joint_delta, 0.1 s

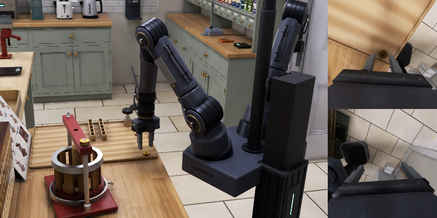R joints 51 -5 -13 90 -10 76 -63, 183 -568 1166, 0 0 -100, 0 -100 0, 110. L joints 1 31 -3 126 -42 29 26, 356 219 914, 0 0 -100, -15 -99 0, 42. Torso joints 589. Base. Camera -883 1291 1704, 68 -64 -36, -68 -73 3

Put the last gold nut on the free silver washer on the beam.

R500500500500500500499500 L495515492500490483511500 B500500500
